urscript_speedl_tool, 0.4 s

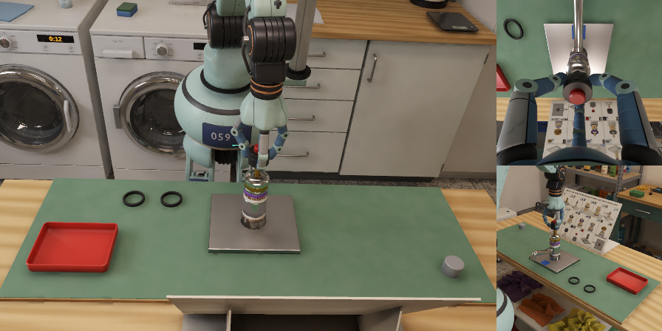R 53 555 742, -1 100 0, 88 1 -48, 37, tips 0 -29 146, 22 13 146, -22 13 146. Base. Camera 764, 3 62 79, 100 -5 0

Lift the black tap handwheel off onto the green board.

speedl(in_tool([0.099, 0.097, 0.035, 0.00, 0.00, 0.00]), a=5)
rq_move(215)
set_thumb([0.000, 0.000, 0.000])
set_index([0.000, 0.000, 0.000])
set_middle([0.000, 0.000, 0.000])
set_base([0.000, 0.000, 0.000])
